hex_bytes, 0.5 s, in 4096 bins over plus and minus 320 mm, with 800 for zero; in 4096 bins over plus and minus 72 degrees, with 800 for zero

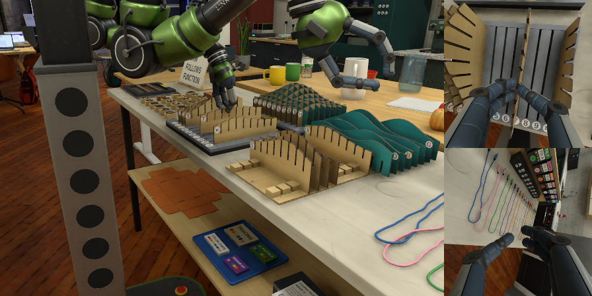R 244 94 552, 74 59 -32, 54 -81 -23, 12, tips 0 -15 145, 12 14 147, -12 14 147. L 14 281 1065, 11 96 27, 54 17 -83, 0, tips 0 6 143, 12 -8 146, -12 -9 146. Base. Camera 381, 0 36 93, 100 1 0

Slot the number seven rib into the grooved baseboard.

800800800800800800E688008008008008008008008008007EC80A8407F78397F3FFF800800800800800800800800800800800800
